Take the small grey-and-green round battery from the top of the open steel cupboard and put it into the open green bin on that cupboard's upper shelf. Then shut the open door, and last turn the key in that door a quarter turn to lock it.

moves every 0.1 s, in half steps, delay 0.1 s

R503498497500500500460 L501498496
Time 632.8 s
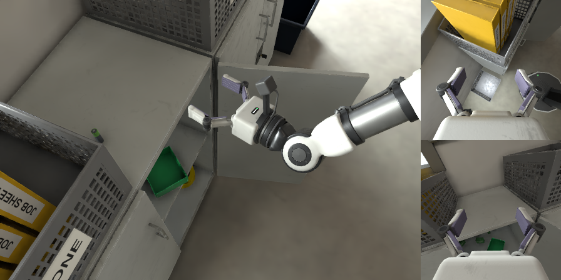C563 R496636344420507560560515579096e599581313 L408580199485573566599516504096e482528121

R496496499498498496460
R487496503495496488460
R479494506490492478477
R475494508483490470500 L500500497
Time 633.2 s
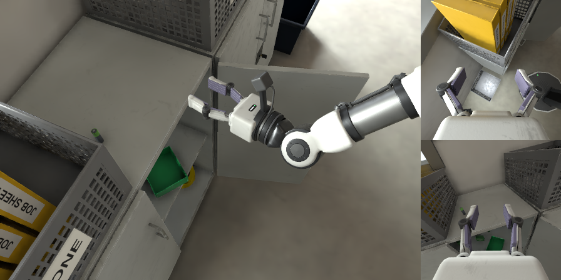C563 R494636345419515557559514580050e598577312 L408580199485573566599516504096e482528121

R474492509481486466500
R475492508481484466500
R475492508481484466500
R477492509484484466500
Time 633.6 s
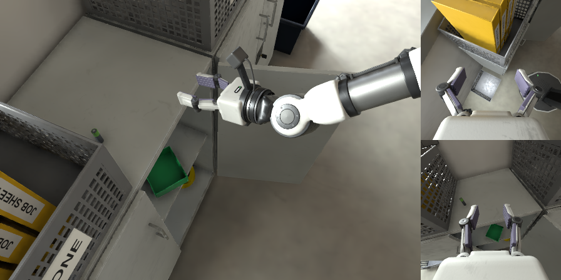C563 R488635347421542544553511584050e594567307 L408580199485573566599517504096e482528121

R476492506486482470500
R478496505489484473500
R481496505489484475500
R470496501491480477500
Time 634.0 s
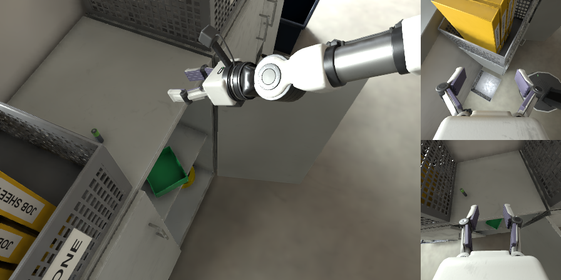C563 R483635349426559532545509589050e584560303 L408580199485573566599517504096e482528121

R459500497491476477500
R446510489497476479500
R436522480500478487500
R431530474504480495500
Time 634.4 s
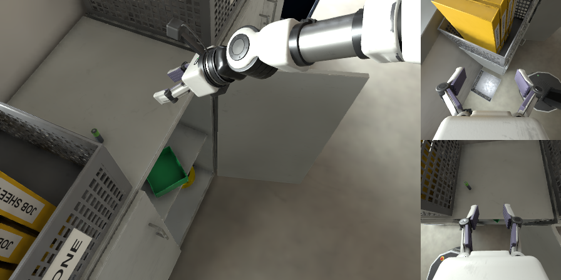C563 R474638348430568520533506594050e567557300 L408580199485573566599517504096e482528121

R432532472504484501500
R433534470506486505500
R435536469506488508500
R433540465507490511500
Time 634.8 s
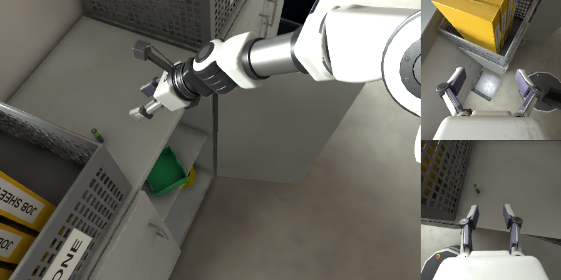C563 R460645342427567515523504597050e551560297 L408580199485573566599517504096e482528121

R433542462507490511500
R443536465507492511500
R459528474506494508500
R477518484
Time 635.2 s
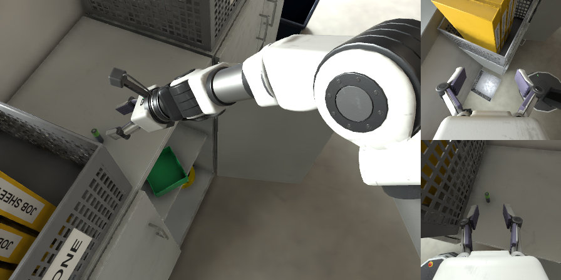C563 R448652336422561513517501599050e538565294 L407580199485573566599516504096e482528121

R489510491502498504500
R495504493
hold
hold
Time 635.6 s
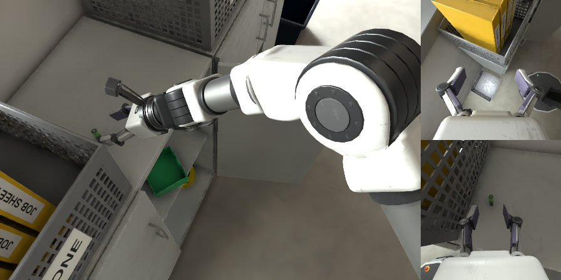C563 R446653334421560512516501599050e536566294 L408580199485573566599516504096e482528121

hold
hold
hold
R505496497
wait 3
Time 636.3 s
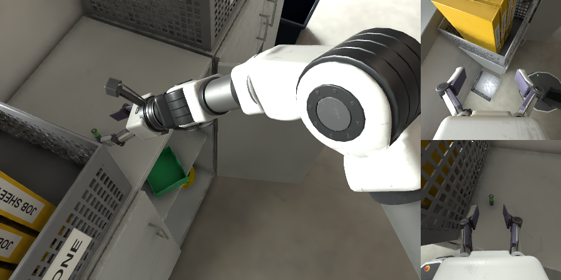C563 R447653334421560513516501599050e536566294 L408580199485573566599516504096e482528121

R500500497
R484514500502502501500
R467528502502504501500
R456536505502504501500
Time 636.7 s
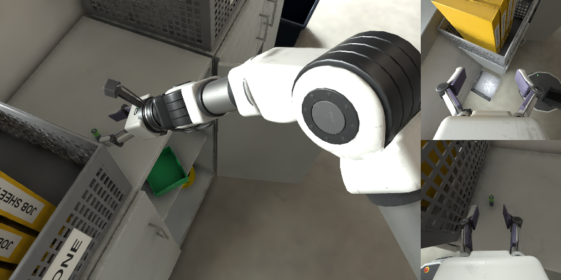C563 R442657335421560514517500598050e533569293 L408580199485573566599517504096e482528121

R456534505
R464526506502502501500
R471520504
R482512503
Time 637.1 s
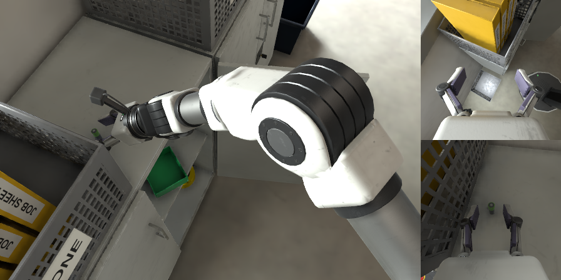C563 R436662336421559515519500598050e525576292 L407580199485573566599516504096e482528121

R490506499
R496502499
hold
hold
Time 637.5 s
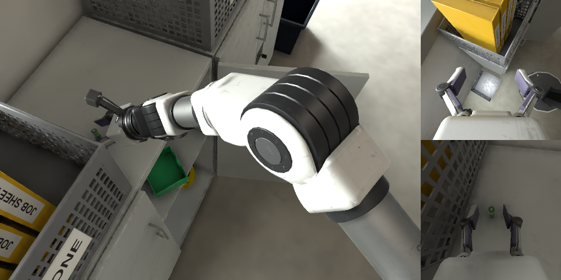C563 R434663336421559515519500598050e523578292 L408580199485573566599516504096e482528121

hold
R503498497500500500460
R503498497500500500460
R503498497500500500460
R501498498500500500477
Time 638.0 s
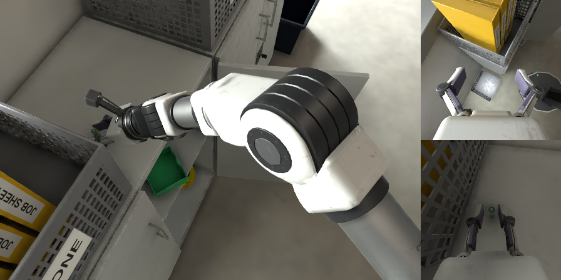C563 R434663336421559515519500598012e523578291 L408580199485573566599516504096e482528121

hold
hold
R510486498500502503495
R519464495502504504500
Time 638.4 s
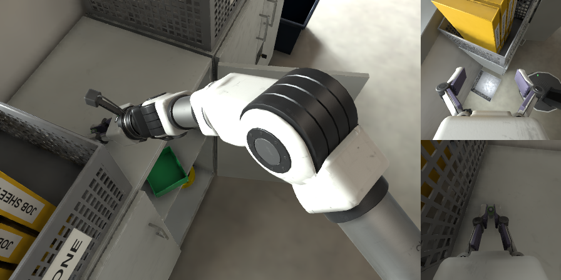C563 R434663336421559515519500598012e524577292 L407580199485573566599516504096e482528121

R540448489502506504500
R561444480500506503500
R584458471500508503500
R599480463499510502500
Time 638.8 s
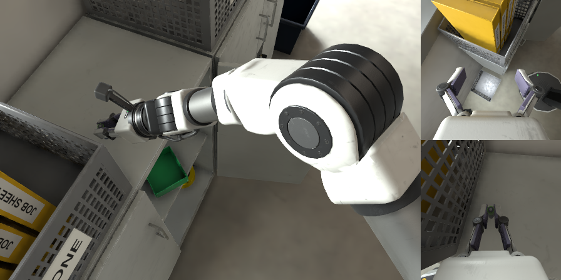C563 R447653333420556520524500597012e534566292 L408580199485573567599516504096e482528121

R608504458499510502500
R608522455498510499500
R604542457498510499500
R595558462498510499500
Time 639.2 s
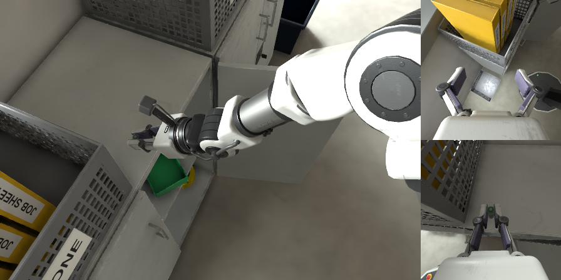C563 R465656326421556525530500595012e549560296 L408580199485573567599516504096e482528121

R578564469500510497500
R558558478500508497500
R536540485
R519520493
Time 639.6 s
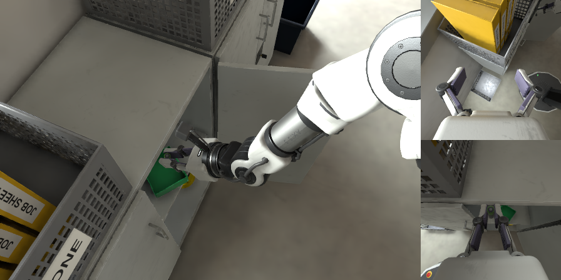C563 R477667322423557529535500594012e554566303 L408580199485573566599516504096e482528121

hold
hold
hold
hold
hold
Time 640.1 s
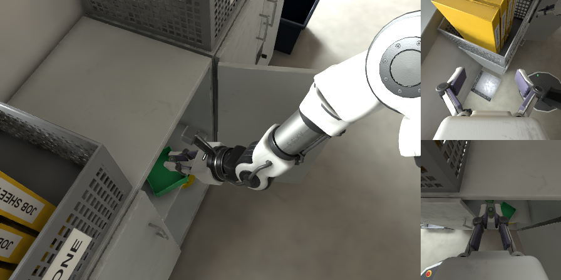C563 R478668321423557529535500594012e555566303 L408580199485573566599516504096e482528121

R500496497
R498496499
hold
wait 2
R503502497 L503502497
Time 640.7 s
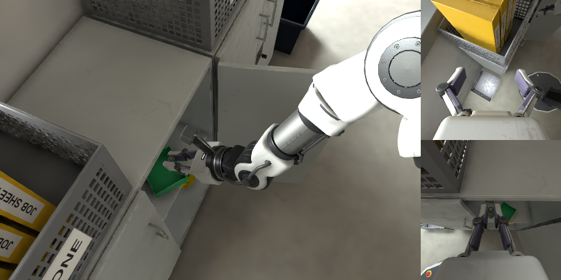C563 R477668321423557529535500594012e554566303 L408580199485573566599516504096e482528121

R503514497e493516499 L503514497e495516503
R501530498e493532499 L501530498e495534503
R501546498e491548498 L500546497e493548505
R500554500e489554501 L500554497e495550503
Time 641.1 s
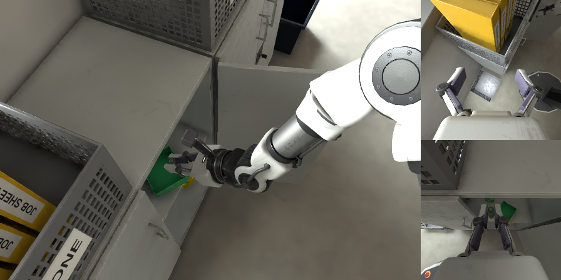C563 R477675321423557529535500594012e554571303 L408587199485573566599516504096e482533121

R501552498e489552501 L501554498e495548503
R501546498e493548499 L503548497e495548503
R503542497e494546498 L503544497e496548505
R501542498e494546498 L503542497e496548505
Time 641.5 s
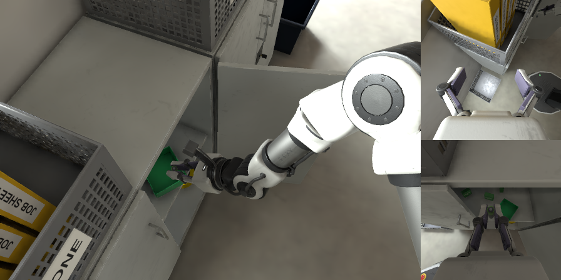C563 R477683321423557529535500594012e553581303 L408595199485573566599516504096e481542121

R501540498e496546499 L501542498e496548505
R501540498e497544497 L501542498e496546505
R501536498e500540497 L503536497e497546503
R501522498e503530497 L503522497e499538504
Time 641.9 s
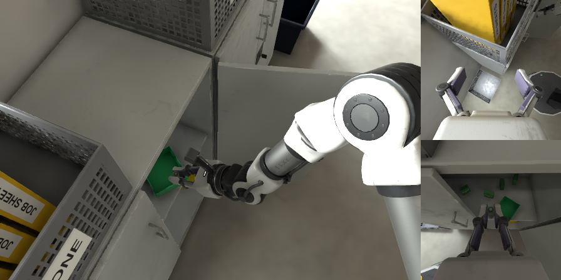C563 R477692321423557529535500594012e553589303 L408604199485573566599516504096e482551121

hold
R503498497
hold
hold
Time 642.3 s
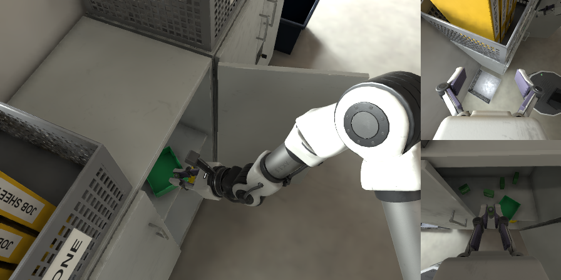C563 R477693321423557529535500594012e554591303 L408605199485573566599516504096e482553121

hold
R495520512500502500500
R491544524
R482572537502504501500
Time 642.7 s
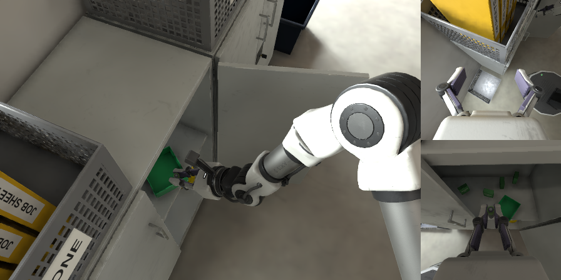C563 R476698324423557529536501593012e551594304 L408605199485573566599516504096e482553121

R478586545502506501500
R475596549502506501500
R475598552502506501500
R472598552
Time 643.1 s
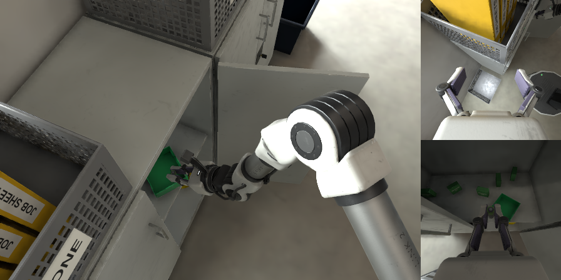C563 R471717334424556532539500592012e538610306 L408605199485573566599517504096e482553121

R470594551502506501500
R467594548500506500500
R467596546500506500500
R470598542501506498500
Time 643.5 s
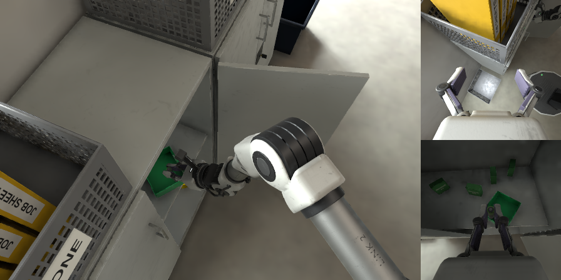C563 R464736344425556534542501591012e528629305 L408605199485573566599516504096e482553121

R472600537501506498500
R476598529500506497500
R481592523
R486586517500504497500
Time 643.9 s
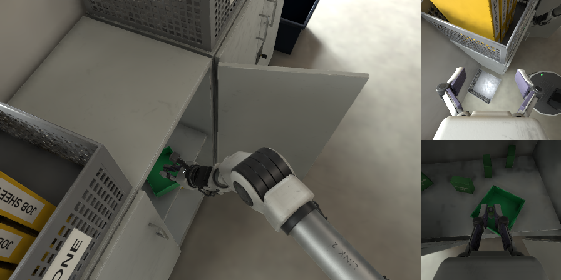C563 R459755350427558536544501590012e522651301 L408605199485573566599516504096e482553121

R493576512501504498500
R495558506501504498500
R497540503
R497524500
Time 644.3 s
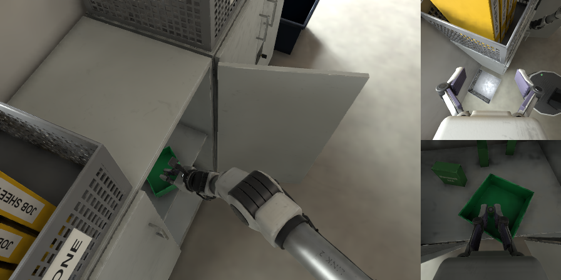C563 R458766351428558537546500589012e522666297 L408605199485573566599516504096e482553121

R498514499
R500504500500502500500
R501500498
hold
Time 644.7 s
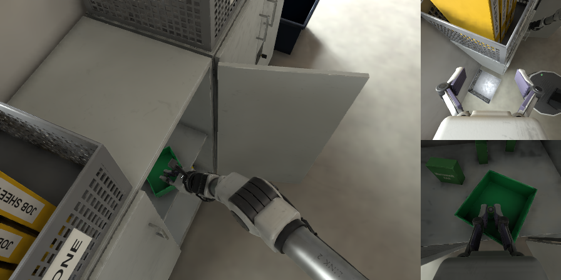C563 R458767351428558538546500589012e522669297 L408605199485573566599516504096e482553121

hold
R501500498498500499516
hold
hold
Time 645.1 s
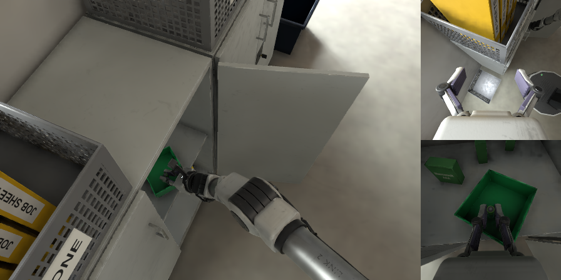C563 R458767351429559538547500588028e522669297 L408605199485573566599516504096e482553121

hold
R505484497
R513464497502498501500
R521442497
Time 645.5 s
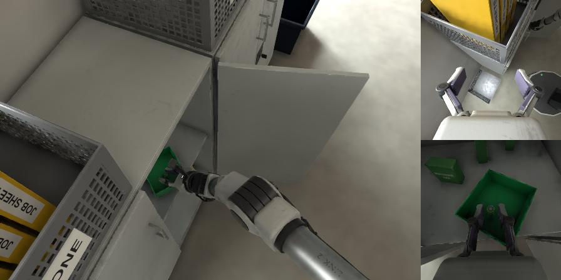C563 R459764351428559537546500589028e522665298 L408605199485573566599516504096e482553121

R534428494502498501500
R545414493
R555404496502498501500
R559398505
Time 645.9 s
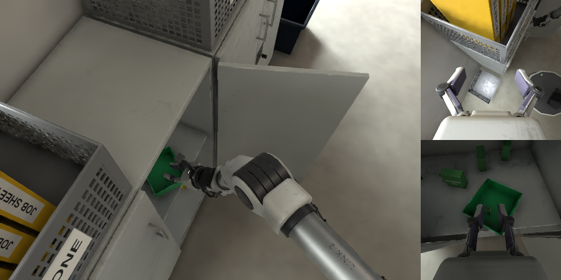C563 R466750350428558538546499589028e526646304 L408605199485573566599516504096e482553121

R562396513501500498500
R561396520
R562394523501500496500
R562396526502500494500
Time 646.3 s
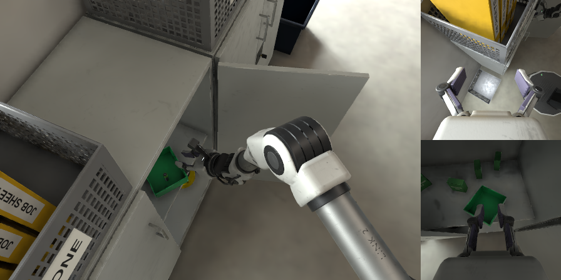C563 R480728355429559539546497589028e541626312 L408605199485573566599516504096e482553121

R559396529502498491500
R561396533500498487500
R560398534498498483500
R556406533495498481500
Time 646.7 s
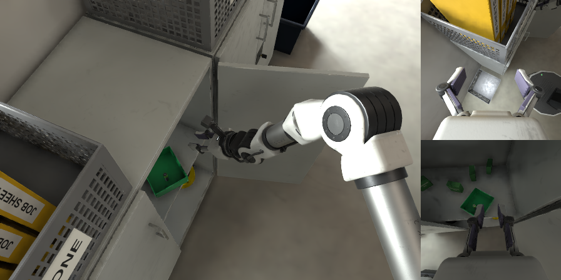C563 R490711360433563538545494589028e563610315 L408605199485573567599516503096e482553121

R550418531494498479500
R545426527492496478500 L500500497
R549424528492496475500
R560412532492496472500
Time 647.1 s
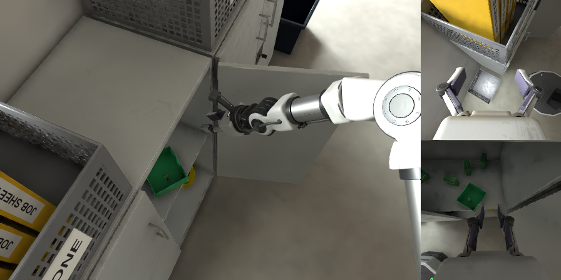C563 R498696366441574533541492591028e578603314 L408605199485573566599516504096e482553121

R571406536492496472500
R574406536492494472500
R577412538493494474500
R580414541493494474500
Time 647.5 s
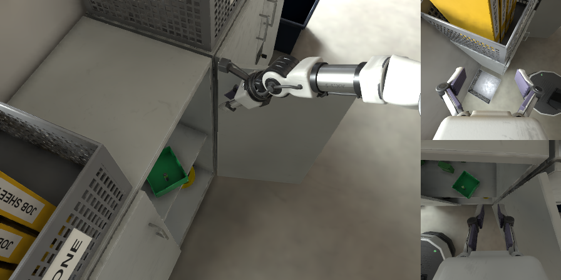C563 R514677375456586527535489593028e589598311 L408605199485573566599516504096e482553121

R585426548495494475500
R590436554496494476500
R596452560498494477500
R601466563500494479500
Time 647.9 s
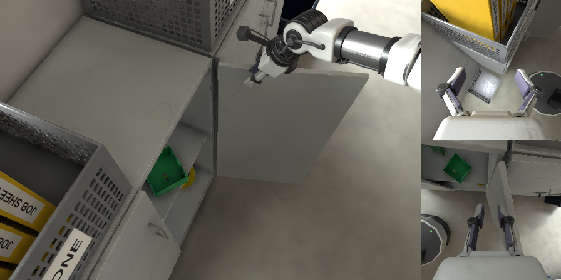C563 R531666386467592523529487595028e593598310 L408605199485573566599516504096e482553121

R604480566501494477500
R605490567502494478500
R605502562502496478500
R609514554501496477500
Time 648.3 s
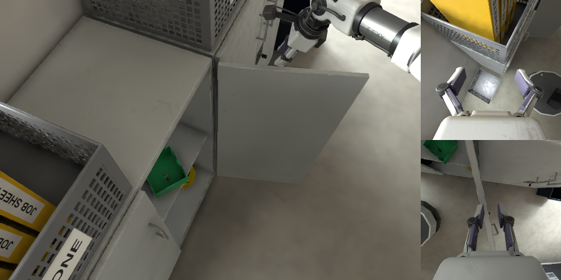C563 R550665399478595522523483596028e592603313 L408605199485573566599516504096e482553121

R609532541501494474500
R606548526497492472500
R587554505496492473500
R560544488495494475500
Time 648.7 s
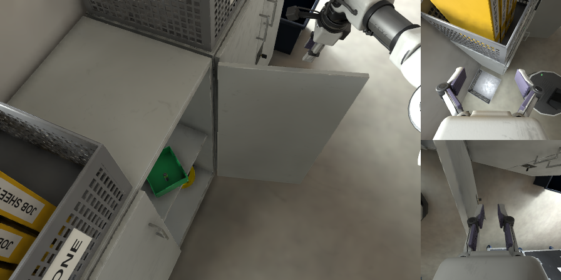C563 R568675403493598519515482597028e591611316 L408605199485573566599516504096e482553121

R534528481496496483500
R514510486498498490500
hold
hold
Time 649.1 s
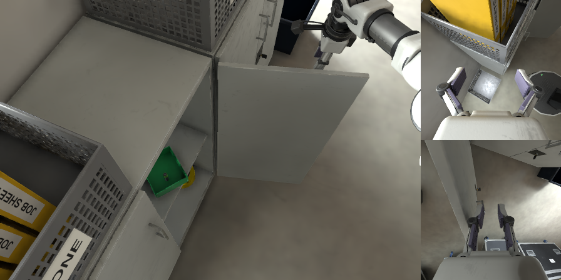C563 R571677401498598518513483598028e593612316 L408605199485573566599516504096e482553121

hold
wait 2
R502496494
hold
hold
